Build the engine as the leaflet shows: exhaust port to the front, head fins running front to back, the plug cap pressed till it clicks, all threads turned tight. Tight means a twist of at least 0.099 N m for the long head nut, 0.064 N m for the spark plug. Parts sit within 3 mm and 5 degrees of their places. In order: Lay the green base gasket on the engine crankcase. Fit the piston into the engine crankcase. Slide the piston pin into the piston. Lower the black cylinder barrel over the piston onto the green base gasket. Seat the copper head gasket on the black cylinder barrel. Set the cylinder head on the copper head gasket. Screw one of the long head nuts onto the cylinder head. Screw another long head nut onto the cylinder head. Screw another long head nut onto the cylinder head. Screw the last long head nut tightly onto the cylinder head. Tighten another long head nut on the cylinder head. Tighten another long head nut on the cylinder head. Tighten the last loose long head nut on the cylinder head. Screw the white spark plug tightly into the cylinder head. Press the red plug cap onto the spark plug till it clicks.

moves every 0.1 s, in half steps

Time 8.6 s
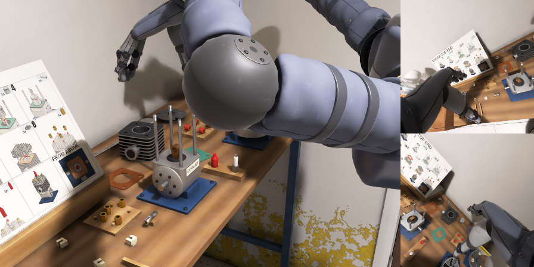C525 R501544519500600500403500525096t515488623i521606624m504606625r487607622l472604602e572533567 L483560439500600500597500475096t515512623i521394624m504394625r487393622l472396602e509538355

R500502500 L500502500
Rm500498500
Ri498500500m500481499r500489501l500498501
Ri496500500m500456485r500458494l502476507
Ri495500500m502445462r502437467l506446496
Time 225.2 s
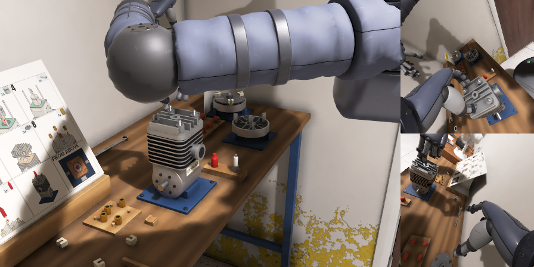C525 R472573560500600500432500427096t515488623i524604625m507606625r490540566l479539559e565520579 L486586478499600502452501412051t515486624i524420625m506420626r490460566l479461559e485539380

L500496500
hold
hold
hold
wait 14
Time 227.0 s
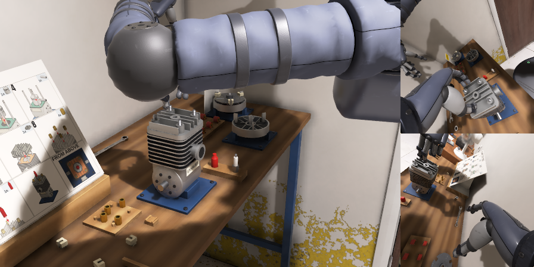C525 R472573560500600500432500427096t515488623i524604625m507606625r490540566l479539559e565520579 L486585478499600501452501412051t515486624i524420625m506420626r490460566l479461559e485539380

L492500490500502500500t500498500i500502500m500503499
L483498479500506500500t500490500i500511500m500512499
L467494462500510500500t500489500i500512500m500512500
L450494445498516499500t500489500i500511500m500510500
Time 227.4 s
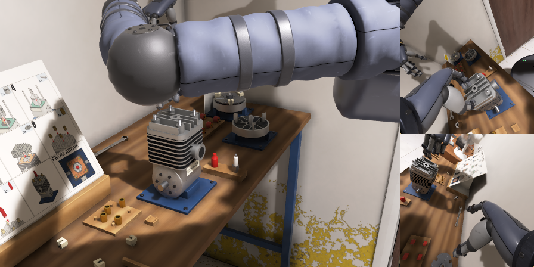C525 R472573560500600500432500427096t515488623i524604625m507606625r490540566l479539559e565520579 L481584472499600501447501415031t515477624i524431625m506431625r490460566l479461559e486539378

L439500432498520499500t500497500i500505500
L435510427498522499500t500497500i500503500e506500477
L436530431498520499500t500499500i500501500m500501500e504504486
L444550439498518499500t500492498i499504499m500504499r500500498l500499499e505514491
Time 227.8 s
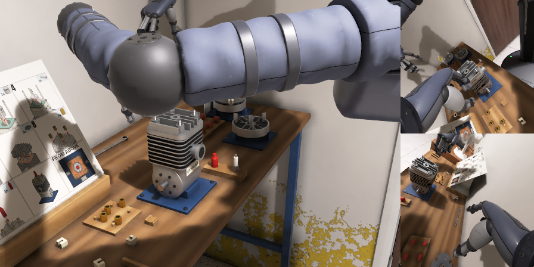C525 R472573560500600500432500427096t515488623i524604625m507606625r490540566l479539559e565520579 L467588457500600500435500424023t515473624i524435625m506435625r490460566l479461559e487541373

L455574451500514500500t500498500i500501500m500501500r500501500l500499500e502526499
L463590459500512500500t500493498i500504499m500503499r500500499l500500499
L470602465498510499500t500502501i501498501m500498501r500500501l500500501
L475602470498508501500
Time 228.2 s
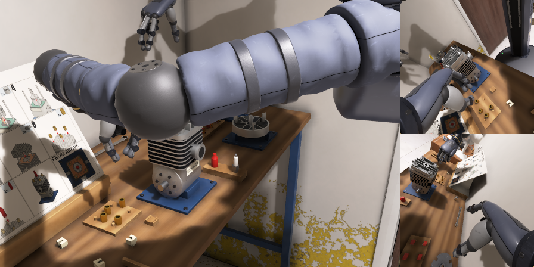C525 R472573560500600500432500427096t515488623i524604625m507606625r490540566l479539559e565520579 L460607449501600500429501430018t515469624i524437625m506436625r490460565l478461559e488549374

L478594475499508502500
L480580480499506502500i500499500e504526518
L486556484499504502500e501514513
L492534490
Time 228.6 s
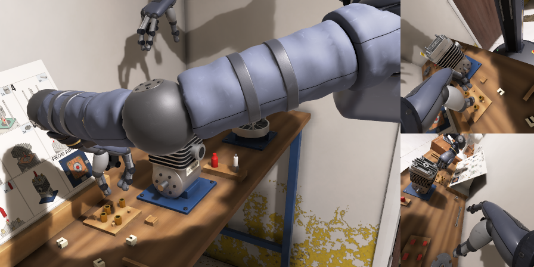C525 R472573560500600500432500427096t515488623i524604625m507606625r490540566l479539559e565520579 L456622445500600500426500433021t515471624i524435626m506435626r490460566l478461560e489556378

L497518495500502500500
hold
hold
hold
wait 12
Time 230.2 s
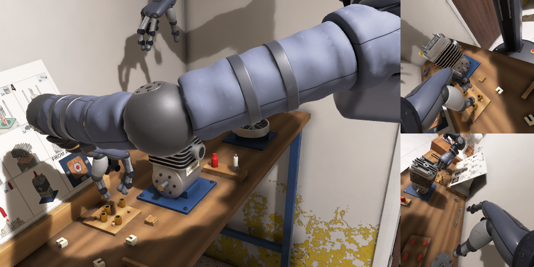C525 R472573560500600500432500427096t515488623i524604625m507606625r490540566l479539559e565520579 L456623444500600500425500433021t515471624i524435626m506435626r490460566l478461560e489557378

L500508500
L500514500
L500524500
L500532500
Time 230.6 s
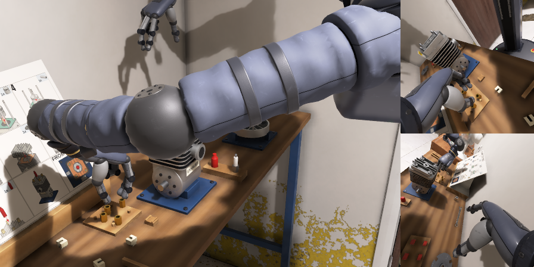C525 R472573560500600500432500427096t515488623i524604625m507606625r490540566l479539559e565520579 L456627444500600500426500433021t515471624i524435626m506435626r490460566l478461560e489558379

L500540500
L498544501
L500542500
L500536500
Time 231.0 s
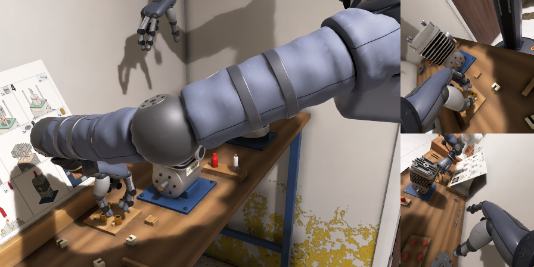C525 R472573560500600500432500427096t515488623i524604625m507606625r490540566l479539559e565520579 L456635444500600500425500433021t515471624i524435626m506435626r490460566l478461560e490563382

L500530500
L500522500
L500514500
L500510500
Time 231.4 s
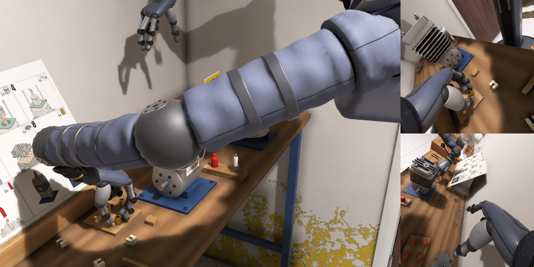C525 R472573560500600500432500427096t515488623i524604625m507606625r490540566l479539559e565520579 L456639444500600500425500433021t515471624i524435626m506435626r490460566l478461560e491565384

hold
L500504500
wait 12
Lt500495500i500506500m500506500
hold
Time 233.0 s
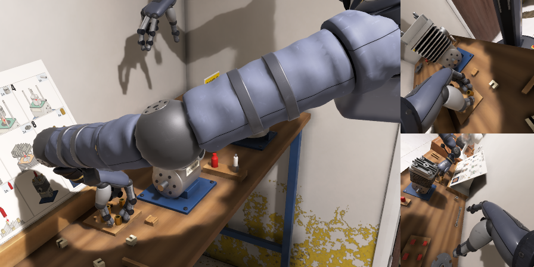C525 R472573560500600500432500427096t515488623i524604625m507606625r490540566l479539559e565520579 L456639444500600500425500433016t515469625i524438626m506438626r490460566l478461560e491565385

Lt500495500i500506500m500506500
Lt500495500i500506500m500506500
Lt500495500i500506500m500506500
Lt499500500i500507500m500504500
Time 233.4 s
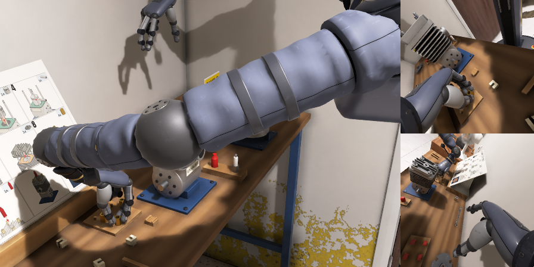C525 R472573560500600500432500427096t515488623i524604625m507606625r490540566l479539559e565520579 L456639444500600500426500433007t515466625i525444626m507444626r490460566l478461560e491565385

Lt500495498i499502498m500502498l501500499
Lt501490497i498503498m499503498r500500497l501500498
Lt501488496l501500497
Li499504499m500504498r500500497
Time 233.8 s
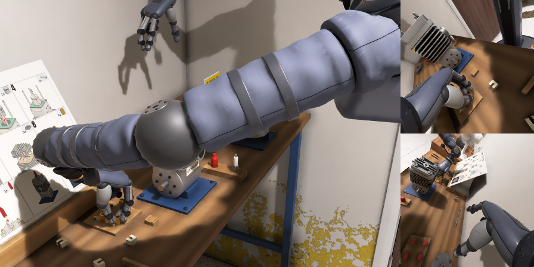C525 R472573560500600500432500427096t515488623i524604625m507606625r490540566l479539559e565520579 L456639444500600500426500433005t515464624i524444626m506444626r490460563l479460557e491565385

Lt501491497i499505498r500500497l501500498
Lm500505498r500500497l500500498
Lr500500497l500500498
hold
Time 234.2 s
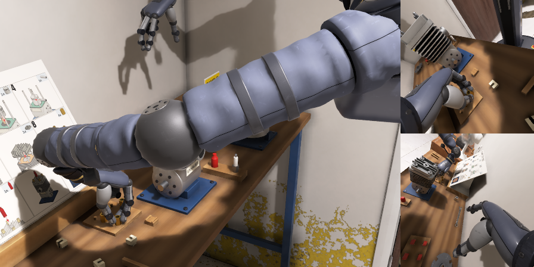C525 R472573560500600500432500427096t515488623i524604625m507606625r490540566l479539559e565520579 L456639444500600500426500433005t515464624i524444625m506444625r490460560l479460555e491565385

L500500500m500504498r500499497l500499498
L500498500
L500492500
L500484500r500499498l500499498e495482488
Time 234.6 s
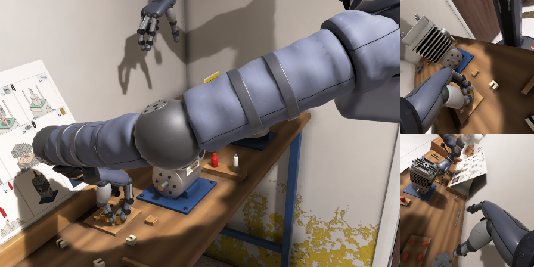C525 R472573560500600500432500427096t515488623i524604625m507606625r490540566l479539559e565520579 L456638444500600500425500433005t515464624i524444625m506444625r490459558l478459553e491565384

L500474500500496500500e493476481
L501462502500488500500
L507452506500476500500r499499499
L514444510500464500500
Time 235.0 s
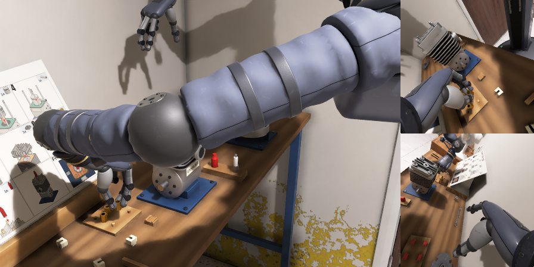C525 R472574560500600500432500427096t515488623i524604625m507606625r490540566l479539559e565520579 L457629445500600500435500424005t515464624i524444625m506444625r490458556l478459551e491560378

L519438513500450500500
L523434514500438500500e513458421
L526432517500432500500e513450427
L526434517500430500500e512448439
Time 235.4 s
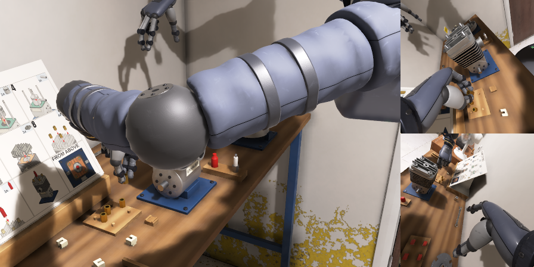C525 R472573560500600500432500427096t515488623i524604625m507606625r490540566l479539559e565520579 L462614449499600499475499403005t515464624i524444625m506444625r490458556l478459551e493552362

L528436520501430498500e512446449
L526436519501432498500
L526438519501434498500
L526444517501436498500e504472486
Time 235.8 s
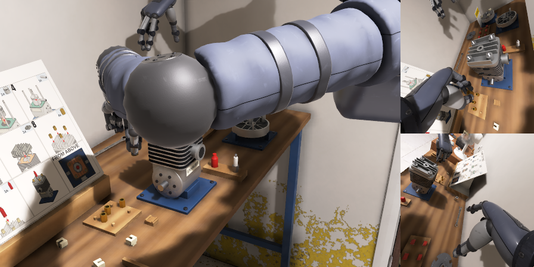C525 R472573560500600500432500427096t515488623i524604625m507606625r490540566l479539559e565520579 L467600453500600499524499403005t515464624i524444625m506444625r490458556l478459551e495542354

L526446517501434498500e501492496
L524448517500432500500e494488509
L523452521502430501500
L523458521502428501500
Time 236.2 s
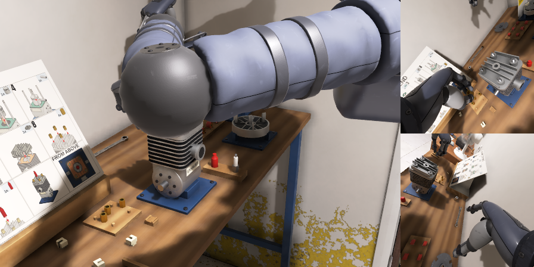C525 R472573560500600500432500427096t515488623i524604625m507606625r490540566l479539559e565520579 L473589456500600500568500427005t515464624i524444625m506444625r490458556l478459551e493540356

L525464521500426500500
L526470519500428500500
L526476519501428498500e471478585
L526484519499428498500e473470594
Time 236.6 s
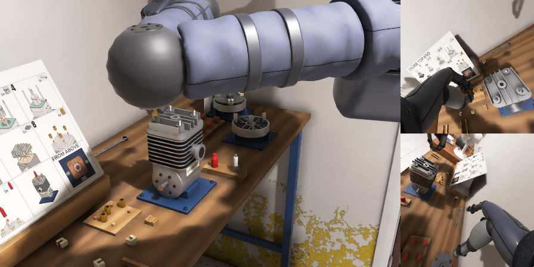C525 R472573560500600500432500427096t515488623i524604625m507606625r490540566l479539559e565520579 L478582461500600501596500472005t515464624i524444625m506444625r490458556l478459551e488537370

L526492519498428499500e478474600
Re498498499 L528502520498428499500e485464602
L528508520499428498500e492450599
L526512519499430498500e501444598
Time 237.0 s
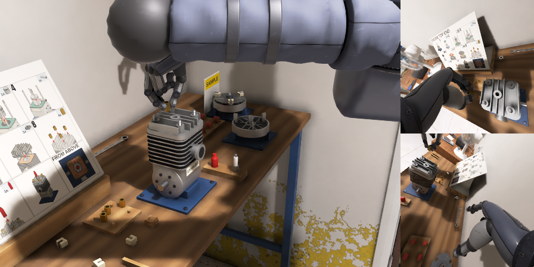C525 R472573560500600500432500427096t515488623i524604625m507606625r490540566l479539559e565520579 L484582465500600501597499525005t515464624i524444625m506444625r490458556l478459551e484530391

L526516517498430499500e508448593
L523516516498438499500e512450578
L519514513500448500500e515458562
L512510509500462500500e511474542
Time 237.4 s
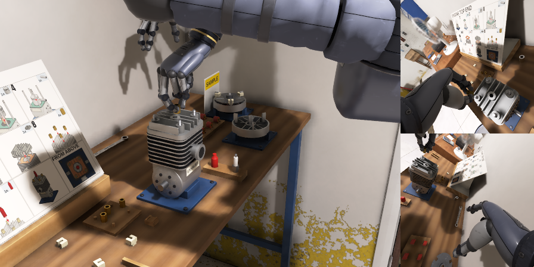C525 R472574560500600500432500427096t515488623i524604625m507606625r490540566l479539559e565520579 L489585468500600500578500563005t515464624i524444625m506444625r490458556l478459551e486521408

L507508504500476500500e508482525
L504506501
hold
L500502500501500498500
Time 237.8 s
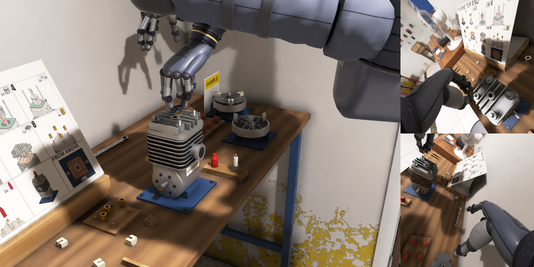C525 R472573560500600500432500427096t515488623i524604625m507606625r490540566l479539559e565520579 L489586468500600500573500568005t515464624i524444625m506444625r490458556l478459551e487519412

hold
hold
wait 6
Lt500491498r500499500
hold
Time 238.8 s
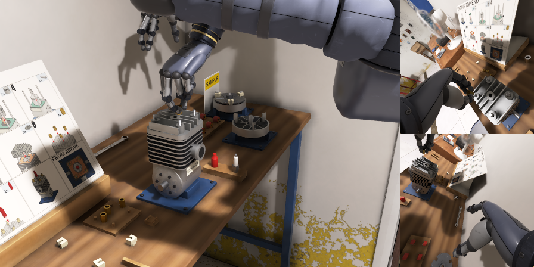C525 R472573560500600500432500427096t515488623i524604625m507606625r490540566l479539559e565520579 L489586469501600500573499568005t515464624i524444625m506444625r490458556l478459551e487519412

hold
hold
hold
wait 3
L501504498e503488503
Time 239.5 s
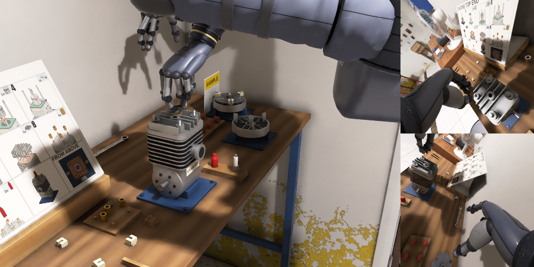C525 R472573560500600500432500427096t515488623i524604625m507606625r490540566l479539559e565520579 L489586469501600500573499568005t515464625i524444625m506444625r490457556l478458551e487519412

L501506498e505484505
L502510501e505482505
L500514500e505484505
L500514500
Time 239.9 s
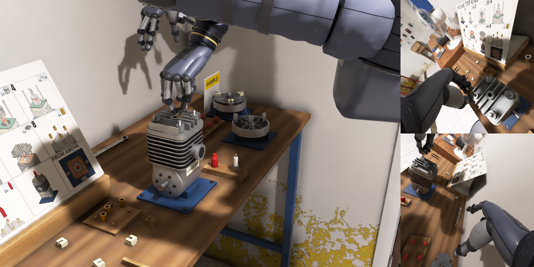C525 R472573560500600500432500427096t515488623i524604625m507606625r490540566l479539559e565520579 L489588468500600500573499568005t515464625i524444625m506444625r490457556l478458551e488517413

L501514498498498499500
L501514498
L500514500500500500500
L500512500
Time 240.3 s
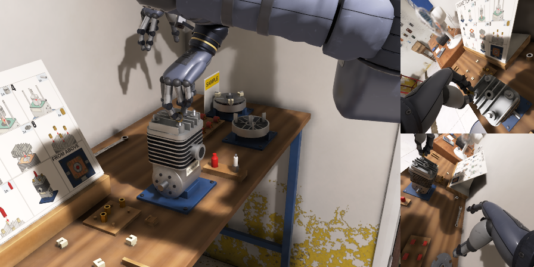C525 R472573560500600500432500427096t515488623i524604625m507606625r490540566l479539559e565520579 L489590468501600500573500569005t515464625i524444625m506444625r490457556l478458551e488518414

L500508500
L500506500
hold
hold
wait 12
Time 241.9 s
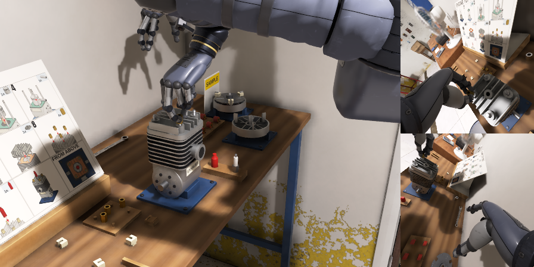C525 R472573560500600500432500427096t515488623i524604625m507606625r490540566l479539559e565520579 L489591468501600500573500569005t515464625i524444625m506444625r490457556l478458551e488518414

L501504498500508500500
L501504498500548500500t501487495i499506498m500506497
L501504498500590500500e496468447
L501504498500610500500t501487495
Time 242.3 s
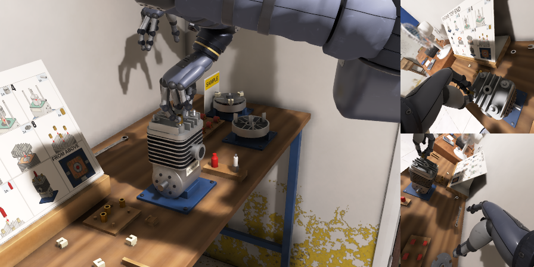C525 R472573560500600500432500427096t515488623i524604625m507606625r490540566l479539559e565520579 L489591468501600499592500540005t515464624i524445625m507444625r490457556l478458551e487516408

L499504498500614500500e496472408
L499502498500616500500e501476395
L501502498500616500500
L501504498501612498500e512488393
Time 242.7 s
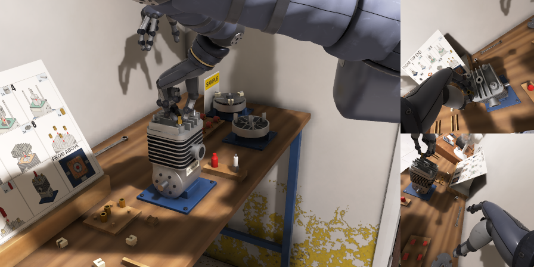C525 R472574560500600500432500427096t515488623i524604625m507606625r490540566l479539559e565520579 L489591468500600499590500457004t515464624i524444625m507444625r490457556l478458551e487512387

L499504498501608498500
L498502499502590501500e518478441
L500502500502568501500
L500504500501556498500e517454498
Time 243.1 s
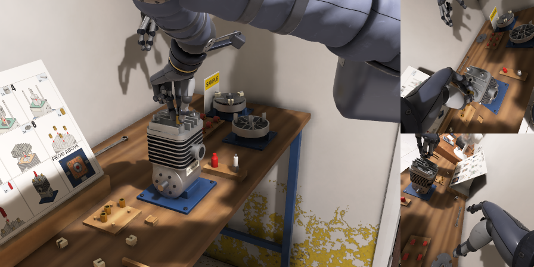C525 R472573560500600500432500427096t515488623i524604625m507606625r490540566l479539559e565520579 L489591468499600499544500410004t516463624i525444625m507444625r490457556l478458551e490508375

L501504498499554498500
L501502498500550500500e511464511
L500502500502544501500e497514489
L500502500502542501500e486560467
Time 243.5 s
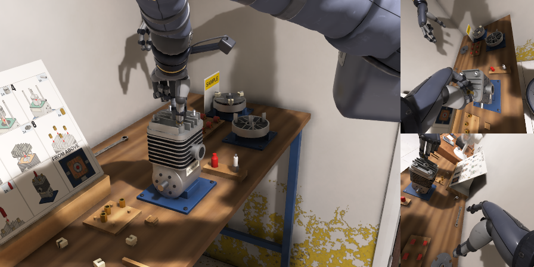C525 R472573560500600500432500427096t515488623i524604625m507606625r490540566l479539559e565520579 L489591468499600499508499400004t516463624i525444625m507444625r490457556l478458551e492503375

L500502500500544500500e483586462
L500502500500544500500e486586474
L500502500500552500500e488592482
L500504500499572502500e487608503
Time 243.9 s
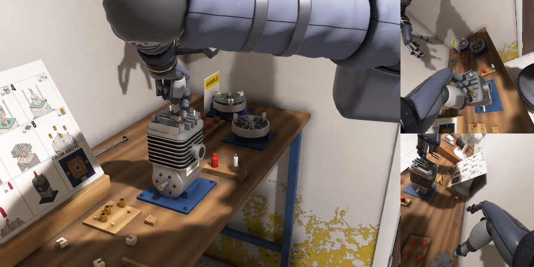C525 R472573560500600500432500427096t515488623i524604625m507606625r490540566l479539559e565520579 L489591468499600500474500403004t516463624i525444625m507444625r490457556l478458551e488523370

L498504499500590500500
L498504499500602500500
L500504500499610502500
L500504500499616502500e488508600
